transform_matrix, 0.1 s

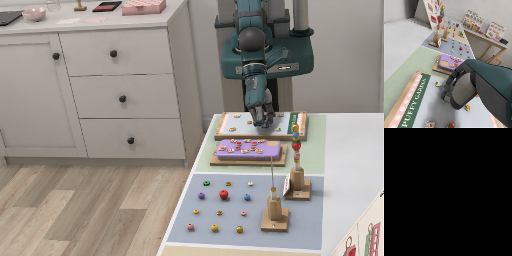R 592 55 27, 12 32 -94, 93 -37 0, 0, tips 18 38 106, 19 56 108, 6 43 75. Camera 1908 85 733, -87 -16 -46, -11 99 -12
matrix: 0.348 0.930 0.122 0.592 0.874 -0.369 0.316 0.055 0.339 -0.004 -0.941 0.027; gripper: 0.000; thumb: 0.018 0.038 0.106; index: 0.019 0.056 0.108; middle: 0.006 0.043 0.075

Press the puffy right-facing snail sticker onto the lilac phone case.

matrix: 0.348 0.929 0.124 0.587 0.876 -0.369 0.312 0.050 0.335 0.000 -0.942 0.026; middle: 0.006 0.044 0.075
